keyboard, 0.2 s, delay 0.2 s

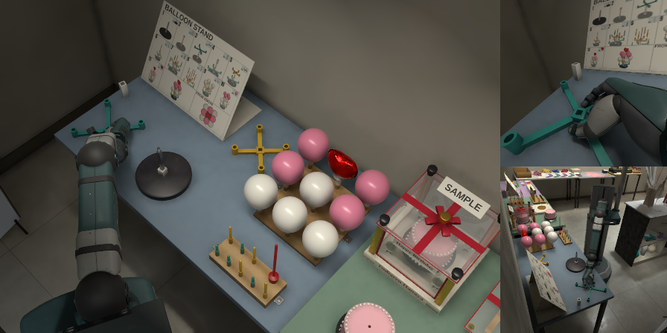R -464 1581 1272, -60 67 43, 59 0 81, 28, tips 15 18 124, 15 77 126, 7 44 74. Base. Camera 1597, 1 82 58, 100 -1 0

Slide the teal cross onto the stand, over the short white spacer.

> x7 thumb 0 5 0 index 0 -5 0
